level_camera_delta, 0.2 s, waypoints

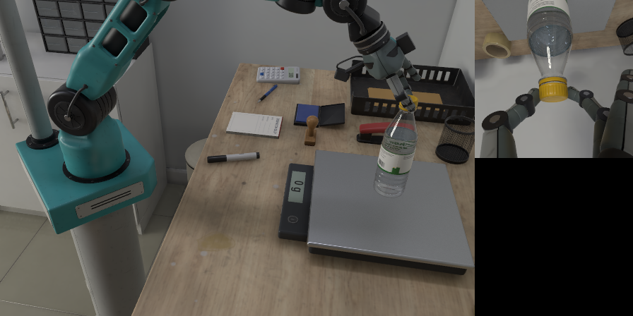R 318 416 737, 60 78 -15, 24 0 97, 24, tips 0 -20 121, 19 74 118, 0 18 123, -19 72 119. Camera 711, 0 60 80, 100 0 0

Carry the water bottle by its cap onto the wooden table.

R499495500500500500485t500533481i500501500m500454465r500497501
